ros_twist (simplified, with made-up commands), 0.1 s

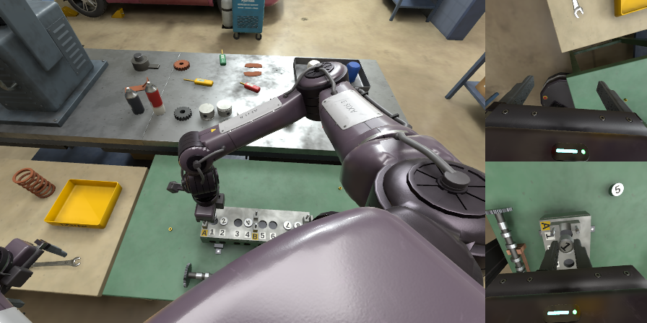R 389 -126 141, 0 0 -100, 76 -64 0, 26. L 479 305 182, 0 0 -100, 50 -87 0, 110. Base. Head -36 54. Camera 115 -43 791, 47 -35 -81, -59 -81 0

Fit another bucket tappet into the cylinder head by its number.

right_twist: {linear: {x: -0.006, y: -0.004, z: -0.065}, angular: {x: 0.00, y: 0.00, z: 0.00}}
right_gripper: {position: 0.001}
left_twist: {linear: {x: 0.000, y: 0.000, z: 0.000}, angular: {x: 0.00, y: 0.00, z: 0.00}}
left_gripper: {position: 0.110}
cmd_vel: {linear: {x: 0.000, y: 0.000}, angular: {z: 0.00}}
head: {pan: 0.00, tilt: 0.00}
